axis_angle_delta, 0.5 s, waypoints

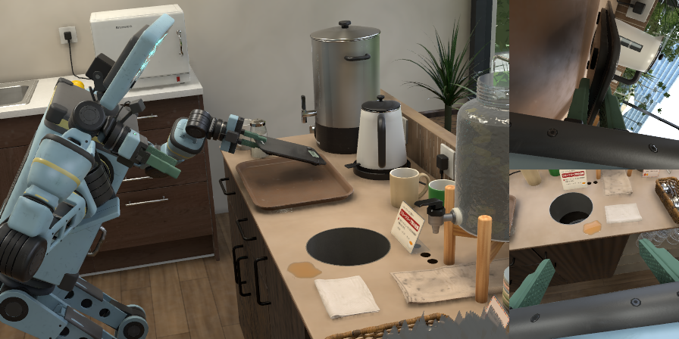R 278 -428 1144, 80 -10 -59, -1 -99 15, 110. L 591 171 969, 90 -25 -35, 36 -1 93, 14. Camera 216 -1880 1665, 16 92 -35, 98 -19 -8

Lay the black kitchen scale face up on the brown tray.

right position: -0.1 0.0 0.0; rotation: -0.80 -0.49 -0.34 0.1
left position: 0.0 0.5 0.1; rotation: -0.18 -0.94 0.29 0.8; gripper: 0.0
